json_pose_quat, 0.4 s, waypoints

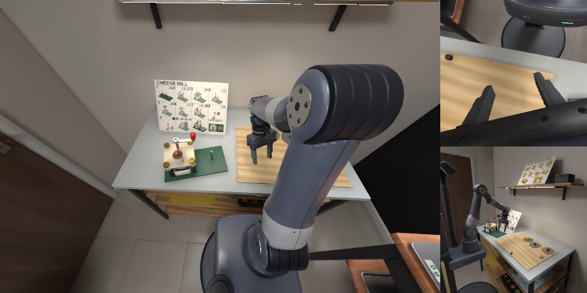R 371 -14 155, -39 -18 -91, -45 89 2, 65. Base. Camera 16 156 680, 62 2 -78, 3 -100 0
{"arm": {"position": [0.371, -0.014, 0.155], "rotation": [0.213, 0.225, -0.950, 0.043], "gripper": 0.065}, "base": [0.000, 0.000, 0.000]}

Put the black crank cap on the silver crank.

{"arm": {"position": [0.356, -0.119, 0.111], "rotation": [0.183, 0.443, -0.873, 0.089]}}
